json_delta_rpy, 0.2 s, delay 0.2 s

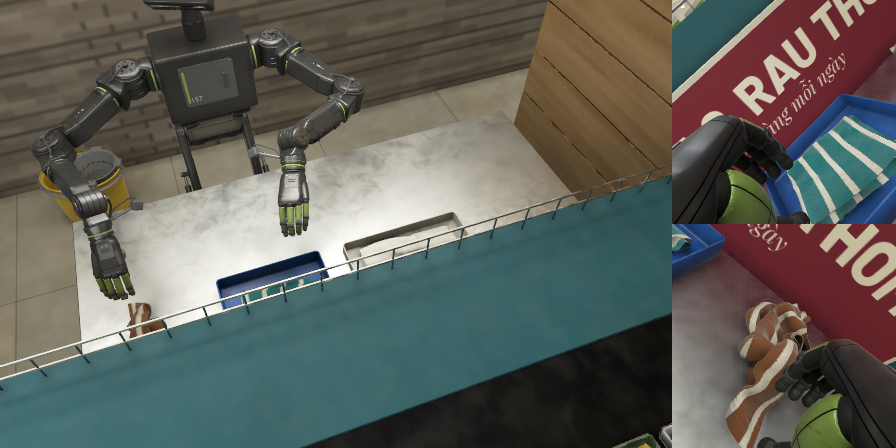R 643 -352 963, 5 1 -100, 100 2 5, 44, tips 15 17 124, 21 77 126, 4 77 125, -13 77 121, -27 79 110. L 664 75 1031, 35 -12 -93, -87 32 -37, 41, tips 15 -19 124, 21 -75 126, 4 -75 125, -12 -76 122, -28 -77 109. Base. Camera 1592 -105 2164, -61 20 -77, 34 94 -2

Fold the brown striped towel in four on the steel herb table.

{"right": {"position": {"x": 0.0, "y": -0.5, "z": -0.1}}}
